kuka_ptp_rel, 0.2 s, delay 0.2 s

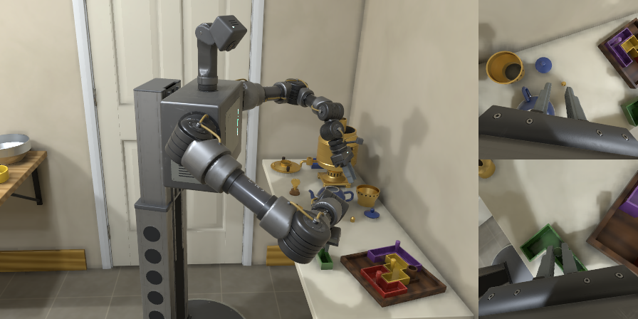R joints 63 23 -88 102 -53 -23 -104, 461 -3 49, 10 50 -86, 98 -20 0, 15. L joints 83 59 -93 113 -57 -23 -62, 560 330 171, 47 -16 -87, -33 -95 0, 28. Torso joints 715. Base. Camera 388 -1257 861, -17 91 -38, 98 19 3

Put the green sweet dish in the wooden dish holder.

R: PTP_REL {A1 3.53, A2 0.21, A3 1.77, A4 3.06, A5 -3.89, A6 1.89, A7 5.74}
R: GRIP(0.0)
L: PTP_REL {A1 0.00, A2 -0.07, A3 -0.01, A4 -0.07, A5 -0.02, A6 0.01, A7 0.00}
